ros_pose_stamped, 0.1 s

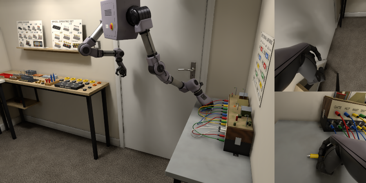R 496 -422 -4, 39 13 -91, 10 -99 -9, 0, tips 16 36 107, 21 51 108, 5 44 64, -12 42 57, -28 40 52. L 89 279 137, -48 3 -88, -88 2 48, 11, tips 15 -28 108, 22 -64 110, 5 -44 74, -11 -40 66, -27 -38 59. Base. Camera -612 -1334 646, 45 82 -35, 87 -49 -3
right_pose: {position: {x: 0.4955, y: -0.4218, z: -0.0041}, orientation: {x: -0.977, y: -0.042, z: -0.202, w: 0.057}}
right_gripper: {position: 0.0000}
right_thumb: {thumb_x: 0.0159, thumb_y: 0.0355, thumb_z: 0.1066}
right_index: {index_x: 0.0212, index_y: 0.0508, index_z: 0.1081}
right_middle: {middle_x: 0.0050, middle_y: 0.0443, middle_z: 0.0642}
right_ring: {ring_x: -0.0117, ring_y: 0.0424, ring_z: 0.0570}
right_little: {little_x: -0.0277, little_y: 0.0399, little_z: 0.0520}
left_pose: {position: {x: 0.0892, y: 0.2792, z: 0.1370}, orientation: {x: 0.676, y: -0.694, z: -0.184, w: 0.168}}
left_gripper: {position: 0.0106}
left_thumb: {thumb_x: 0.0154, thumb_y: -0.0285, thumb_z: 0.1085}
left_index: {index_x: 0.0225, index_y: -0.0643, index_z: 0.1097}
left_middle: {middle_x: 0.0050, middle_y: -0.0438, middle_z: 0.0740}
left_ring: {ring_x: -0.0113, ring_y: -0.0398, ring_z: 0.0659}
left_little: {little_x: -0.0270, little_y: -0.0376, little_z: 0.0593}
base: {forward: 0.0000, left: 0.0000, turn_left: 0.000}

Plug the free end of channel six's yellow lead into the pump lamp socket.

right_pose: {position: {x: 0.4945, y: -0.4217, z: -0.0071}, orientation: {x: -0.977, y: -0.042, z: -0.202, w: 0.057}}
right_thumb: {thumb_x: 0.0159, thumb_y: 0.0387, thumb_z: 0.1065}
right_index: {index_x: 0.0212, index_y: 0.0487, index_z: 0.1069}
right_middle: {middle_x: 0.0050, middle_y: 0.0445, middle_z: 0.0658}
right_ring: {ring_x: -0.0117, ring_y: 0.0421, ring_z: 0.0584}
right_little: {little_x: -0.0273, little_y: 0.0395, little_z: 0.0527}
left_pose: {position: {x: 0.0887, y: 0.2796, z: 0.1370}, orientation: {x: 0.676, y: -0.694, z: -0.185, w: 0.168}}
left_gripper: {position: 0.0107}
left_thumb: {thumb_x: 0.0147, thumb_y: -0.0282, thumb_z: 0.1081}
left_index: {index_x: 0.0226, index_y: -0.0641, index_z: 0.1097}
left_middle: {middle_x: 0.0050, middle_y: -0.0437, middle_z: 0.0734}
left_ring: {ring_x: -0.0115, ring_y: -0.0404, ring_z: 0.0652}
left_little: {little_x: -0.0272, little_y: -0.0379, little_z: 0.0592}
